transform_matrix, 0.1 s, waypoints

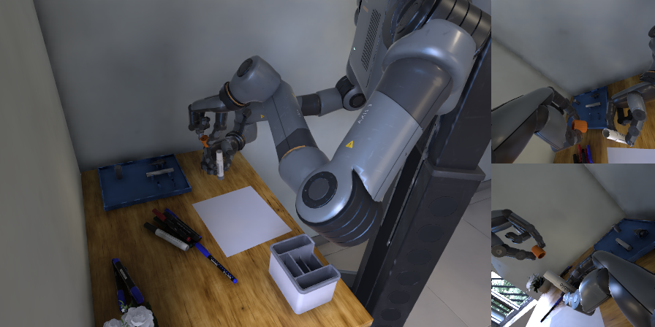R 436 6 92, -27 96 -10, 96 27 -5, 12, tips 17 31 123, 25 60 126, 6 60 124, -14 43 56. L 467 42 202, 17 8 -98, -90 42 -13, 6, tips 17 -31 123, 25 -61 125, 6 -45 64, -14 -42 57. Base. Camera 306 766 625, 6 -83 -56, -99 -11 5
right matrix: 0.021 0.963 -0.270 0.436 0.106 0.267 0.958 0.006 0.994 -0.049 -0.097 0.092; gripper: 0.012; thumb: 0.017 0.031 0.123; index: 0.025 0.060 0.126; middle: 0.006 0.060 0.124; ring: -0.014 0.043 0.056
left matrix: -0.399 -0.900 0.173 0.467 -0.906 0.417 0.075 0.042 -0.140 -0.127 -0.982 0.202; gripper: 0.006; thumb: 0.017 -0.031 0.123; index: 0.025 -0.061 0.125; middle: 0.006 -0.045 0.064; ring: -0.014 -0.042 0.057
base: 0.000 0.000 0.000

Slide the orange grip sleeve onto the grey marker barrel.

right matrix: 0.021 0.963 -0.270 0.437 0.107 0.266 0.958 0.006 0.994 -0.049 -0.097 0.092; gripper: 0.000; thumb: 0.020 0.049 0.117; index: 0.024 0.049 0.122; middle: 0.006 0.054 0.122; ring: -0.013 0.043 0.056
left matrix: -0.382 -0.911 0.154 0.443 -0.918 0.394 0.052 0.040 -0.108 -0.122 -0.987 0.197; gripper: 0.000; thumb: 0.018 -0.041 0.121; index: 0.024 -0.051 0.121; ring: -0.013 -0.042 0.058
base: 0.001 0.000 0.000
